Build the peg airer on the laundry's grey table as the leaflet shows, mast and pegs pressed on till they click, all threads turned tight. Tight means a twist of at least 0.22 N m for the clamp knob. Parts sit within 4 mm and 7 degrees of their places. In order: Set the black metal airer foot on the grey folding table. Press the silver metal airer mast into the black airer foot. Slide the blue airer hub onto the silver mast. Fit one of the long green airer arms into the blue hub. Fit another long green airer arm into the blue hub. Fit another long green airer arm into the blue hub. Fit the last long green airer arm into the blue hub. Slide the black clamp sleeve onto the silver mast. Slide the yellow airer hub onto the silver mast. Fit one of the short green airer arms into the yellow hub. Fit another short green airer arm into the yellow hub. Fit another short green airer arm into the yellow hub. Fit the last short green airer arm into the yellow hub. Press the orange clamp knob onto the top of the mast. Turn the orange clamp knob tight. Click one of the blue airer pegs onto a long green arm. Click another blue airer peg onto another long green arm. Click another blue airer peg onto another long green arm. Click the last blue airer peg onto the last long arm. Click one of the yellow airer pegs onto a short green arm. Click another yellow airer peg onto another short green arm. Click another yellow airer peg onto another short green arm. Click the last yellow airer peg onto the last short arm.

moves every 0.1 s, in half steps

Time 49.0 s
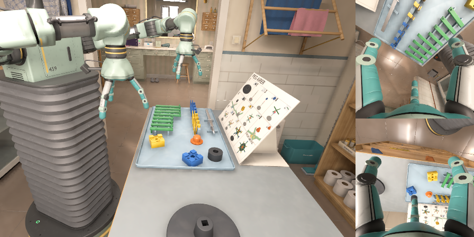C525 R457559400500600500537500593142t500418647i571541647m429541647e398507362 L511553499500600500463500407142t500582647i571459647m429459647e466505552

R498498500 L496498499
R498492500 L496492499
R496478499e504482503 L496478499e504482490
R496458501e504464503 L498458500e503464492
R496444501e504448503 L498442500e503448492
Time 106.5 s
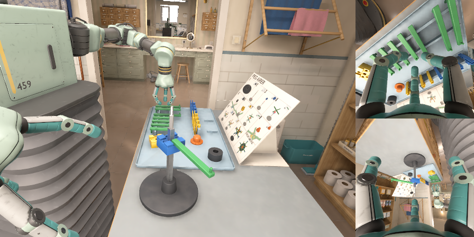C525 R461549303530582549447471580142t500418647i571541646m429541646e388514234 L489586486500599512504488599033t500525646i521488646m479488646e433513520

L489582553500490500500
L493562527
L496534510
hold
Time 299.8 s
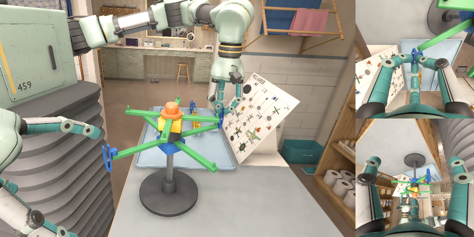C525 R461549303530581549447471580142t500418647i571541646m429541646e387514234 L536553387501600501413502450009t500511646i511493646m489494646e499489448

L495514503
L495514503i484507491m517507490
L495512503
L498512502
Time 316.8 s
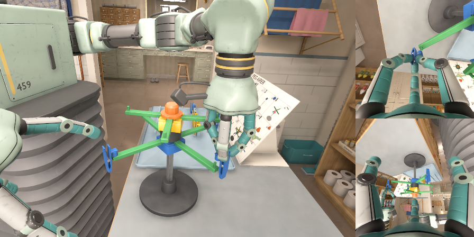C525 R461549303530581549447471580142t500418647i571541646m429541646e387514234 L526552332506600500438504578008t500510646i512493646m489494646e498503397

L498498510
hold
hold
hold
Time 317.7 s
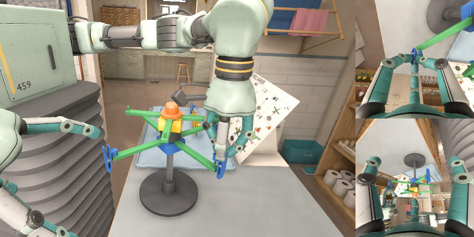C525 R461549303530581549447471580142t500418647i571541646m429541646e387514234 L526554333504600500438502579008t500510646i512493646m489494646e498504399

L497512504
L498512502
hold
hold
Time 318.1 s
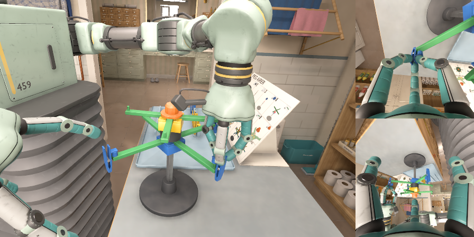C525 R461549303530581549447471580142t500418647i571541646m429541646e387514234 L526556333503600500439502579008t500510645i511493646m489494646e499506399

L497502504
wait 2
L497492504
L497484504
L497484504
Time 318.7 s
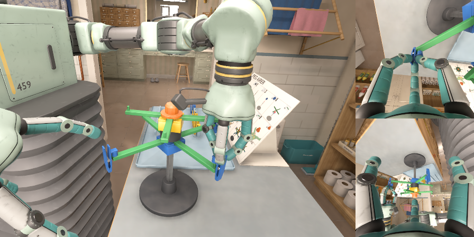C525 R461549303530582549447471580142t500418647i571541646m429541646e387514234 L526555333503600500439502579008t500510645i511493646m489494646e499505399

L497488504
hold
hold
hold
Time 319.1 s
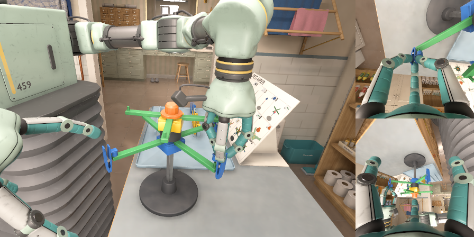C525 R461549303530581549447471580142t500418647i571541646m429541646e387514234 L526554333503600500439502579008t500510645i511493646m489494646e498505399

L497500504496500497500
L497504504t500494497m520505488
L497510504496500497500
L497514504
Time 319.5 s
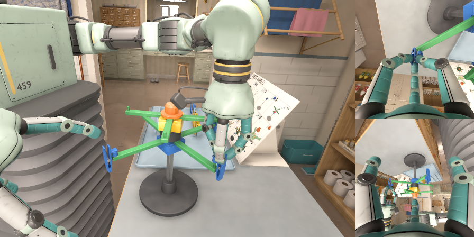C525 R461549303530582549447471580142t500418647i571541646m429541646e387514234 L526556333505600498439504579008t500510645i512493646m489494646e499506400

hold
hold
L497500504
hold
hold
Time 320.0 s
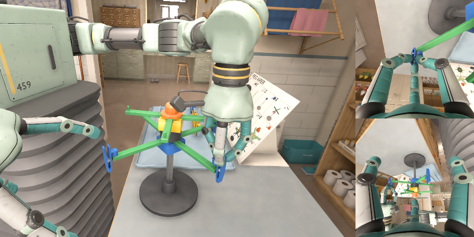C525 R461549303530581549447471580142t500418647i571541646m429541646e387514234 L526557333505600498439505579008t500510645i512493646m489493646e499507401

L497506504498500498500t500488494i474511483m527510482
L497514506496500497500t500486492i472512480m529511479
L495520505493500495500i471513479
L495520507491500494500m530512478
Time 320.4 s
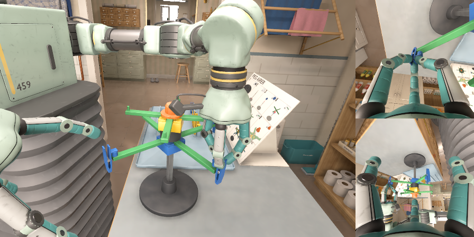C525 R461549303530581549447471580142t500418647i571541646m429541646e387514234 L526558333507600496439507579007t500508644i511492646m490493646e500509403

L495518507491500492500i472513480m529511480
L495514507493500493500t500489494i472512480
L495512507495500495500
L495506505
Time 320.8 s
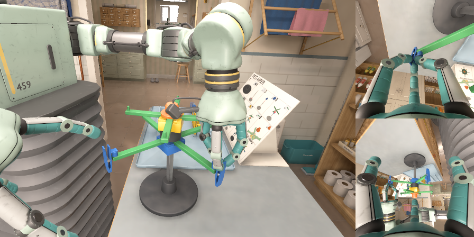C525 R461549303530581549447471580142t500418647i571541646m429541646e388514234 L526560334511599491439514578007t500508644i511492646m490492646e501512406

L498496502505500507500
L500488498514500513500
L500488498514500513500
hold
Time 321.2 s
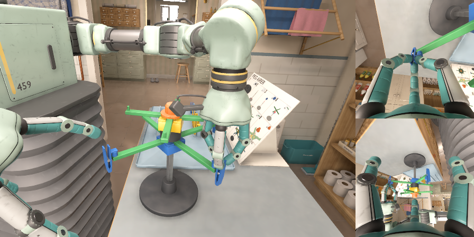C525 R461549303530582549447471580142t500418647i571541646m429541646e387514234 L526559333506600497439506579007t500509645i511492646m490493646e500509402

Li471512479m529512479
hold
hold
L490498496500508498500
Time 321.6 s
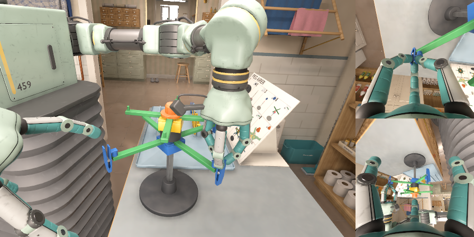C525 R461549303530582549447471580142t500418647i571541646m429541646e387514234 L526559333505600498439505579007t500509645i511493646m490493646e499508401

L483502491500514500500m530512478
hold
L490500496500508500500
hold
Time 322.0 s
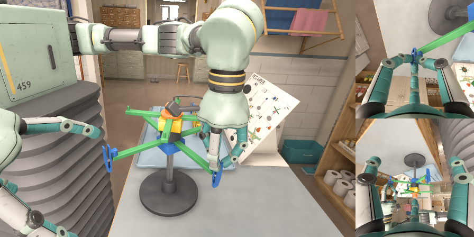C525 R461549303530581549447471580142t500418647i571541646m429541646e387514234 L524559332505600498444505583007t500509645i511493646m490493646e499508400

Lt500489494m529511479
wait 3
Lt500492495i477510485m523510485
L497500504t500497499i492503496m509503496
Lt500501500i501500500m499500500
Lt500502500i502499500m498499500
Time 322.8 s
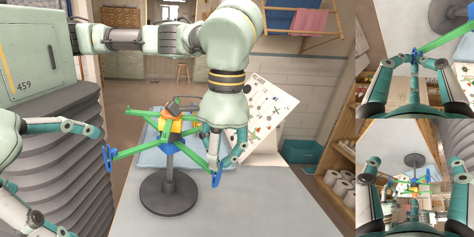C525 R461549303530581549447471580142t500418647i571541646m429541646e387514234 L524559332505600498445505583009t500510645i512492646m489493646e499508400

Lt500503500i502498500m498498500
Lt500504500i503498500m497498500
Lt500510501i507496500m494496500
Lt500513502i505498500
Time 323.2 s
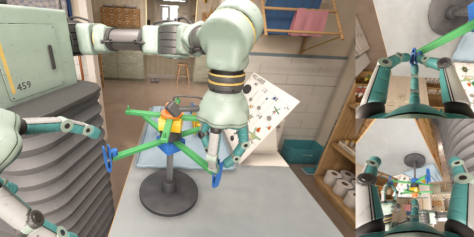C525 R461549303530581549447471580142t500418647i571541646m429541646e387514234 L524559332505600498445505583020t500515644i517489646m484491646e499508400

Lt500514502
L497498504t500512502m498499500
Lt500509502
Lt500499501
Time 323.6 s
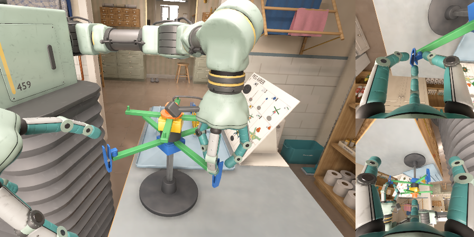C525 R461549303530582549447471580142t500418647i571541646m429541646e387514234 L524559332505600498445504583032t500527646i519489646m481489646e499508400

Lt500495500
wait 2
Lt500497499
hold
Lt500497500
L498498502t500497500
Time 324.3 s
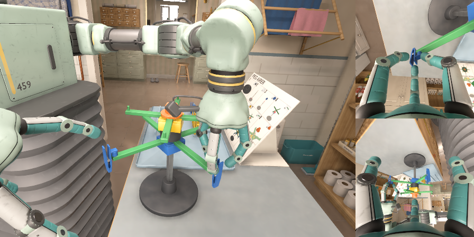C525 R461549303530581549447471580142t500418647i571541646m429541646e387514234 L524559332505600498445504583028t500523647i519489646m481489646e499508400

hold
hold
L498476502
L497452506
L495418519498504500500
